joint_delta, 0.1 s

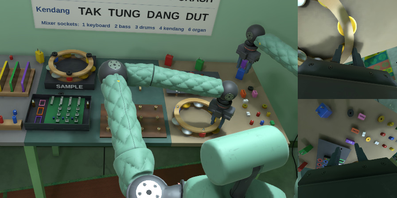R joints 102 29 -96 70 -80 93 -94, 964 -170 155, 0 1 -100, -71 -71 0, 44. L joints 100 26 -99 112 96 -82 58, 657 -48 35, 0 0 -100, -45 -89 0, 30. Torso joints 512. Base. Camera -487 271 1166, 74 1 -67, 10 -99 10

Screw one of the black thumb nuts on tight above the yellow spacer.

R499502499494495501465497 L507501507499510492498500 B500500500
